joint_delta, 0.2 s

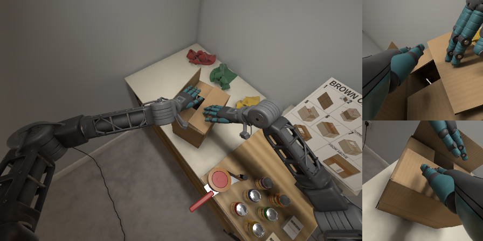R joints 40 37 -43 105 59 -77 -8, 526 -118 1021, -5 -7 -100, 59 81 -9, 30, tips 56 104 74, 27 144 97, 5 155 100, -18 145 97. L joints 63 38 -80 106 27 -56 59, 588 46 1027, 23 -9 -97, -90 35 -25, 29, tips 55 -104 74, 27 -144 96, 5 -151 105, -18 -145 97. Torso joints 452. Base. Head 10 62. Camera 224 11 1597, 46 8 -88, 17 -98 0

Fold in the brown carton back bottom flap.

R498494487484491494498485t500500500i500500500m499490511r500501500 L555497519511631420445501t501500500i500500500m500496496r500500499 B500500500
